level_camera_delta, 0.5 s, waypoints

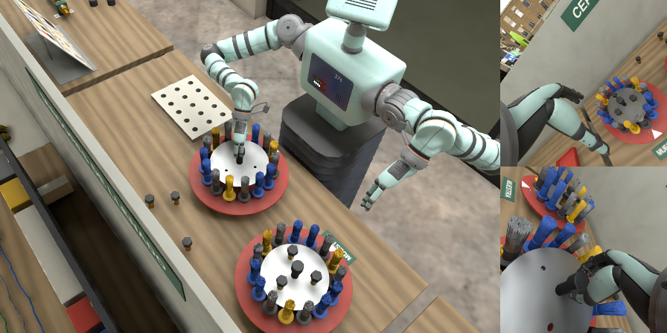R 15 1115 895, -2 100 1, -19 0 -98, 28, tips 12 19 104, 21 60 105, 5 60 105. L 350 832 542, 0 100 0, 78 0 63, 81, tips 13 10 103, 18 -89 104, 3 -90 105. Base. Camera 1291, 4 80 59, 100 -4 0

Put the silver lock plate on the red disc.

R499508500500500500485t502526491i498486496m500487495 L500500500500500500500 B500500500
